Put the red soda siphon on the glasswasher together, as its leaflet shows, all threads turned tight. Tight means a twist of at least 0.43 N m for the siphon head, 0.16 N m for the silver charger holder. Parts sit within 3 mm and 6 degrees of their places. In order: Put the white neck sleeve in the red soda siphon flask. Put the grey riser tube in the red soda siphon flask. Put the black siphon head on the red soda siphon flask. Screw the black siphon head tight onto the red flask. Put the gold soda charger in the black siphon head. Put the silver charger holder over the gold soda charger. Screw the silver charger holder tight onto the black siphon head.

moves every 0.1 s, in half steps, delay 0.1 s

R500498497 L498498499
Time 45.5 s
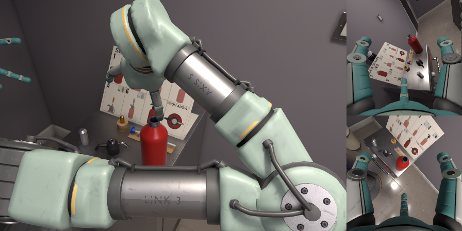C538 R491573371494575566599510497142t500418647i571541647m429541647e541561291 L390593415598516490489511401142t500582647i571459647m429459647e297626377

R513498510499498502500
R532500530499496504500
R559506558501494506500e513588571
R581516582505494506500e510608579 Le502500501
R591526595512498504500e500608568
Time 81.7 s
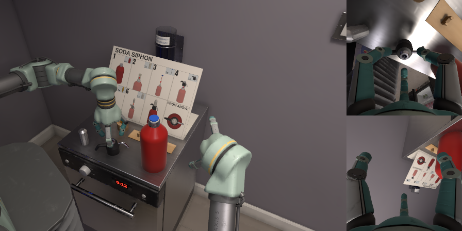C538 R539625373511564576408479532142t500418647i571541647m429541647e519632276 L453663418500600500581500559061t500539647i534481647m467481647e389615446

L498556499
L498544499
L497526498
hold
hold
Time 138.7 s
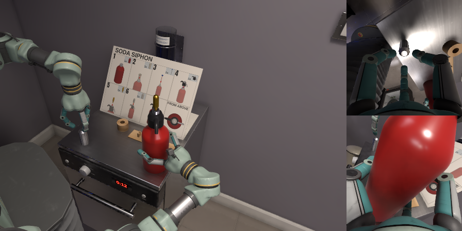C538 R495657409430500572572500570087t500432646i528532646m471532646e483665321 L424656427500600500536500593041t500529647i525486647m475485647e358594453

L498552499
L500544497
L500534497
L500520497
hold
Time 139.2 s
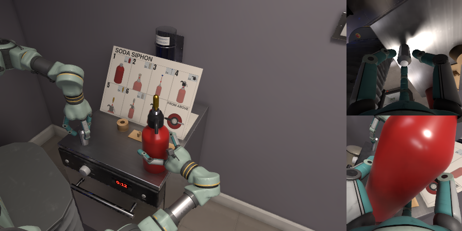C538 R495657409430500572572500570087t500432646i528532646m471532646e483665321 L424665427500600500536500593041t500529647i525486647m475485647e359600453

hold
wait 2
Lt500495500i495503500m505503500
hold
Lt500495500i494503500m505503500
Lt500495500i494503500m505503500
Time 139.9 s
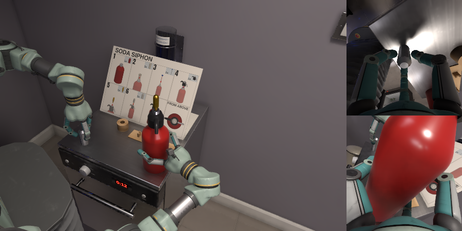C538 R495657409430500572572500570087t500432646i528532646m471532646e483665321 L424666427500600500536500593032t500524647i521488647m479488647e359600453

Lt500495500i494503500m505503500
Lt500500499i499501499m502501500
Lt500490495i487508492m513507493
Lt500480490i475515484m524514485
Lt500473485i468519476m532518476
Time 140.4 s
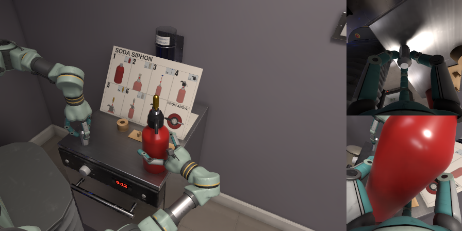C538 R495657409430500572572500570087t500432646i528532646m471532646e483665321 L424666427500600500536500593025t500521646i517490646m482490647e359600453

Lt500474486i468518477m531518478
L500484497498496499500m530518478
L502460497497488498500
L512428491494472498500
L525398484492454497500
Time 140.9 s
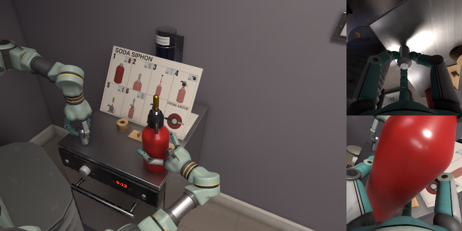C538 R495657409430500572572500570087t500432646i528532646m471532646e483665321 L424663427501600499532501595023t500520646i517491646m483490646e358599453

L540380478490440497500
L551372473488434499500
L560370471489432501500
L567372468489432501500
L574376469490432503500e583436484
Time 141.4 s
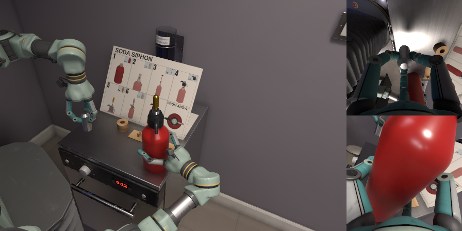C538 R495657409430500572572500570087t500432646i528532646m471532646e483665321 L432641423503600493494507600023t500520646i517491646m483490646e365591452

L580380468492434504500
L586382470495434506500
L590386468497434508500
L596392468498434506500
L601396467501436506500
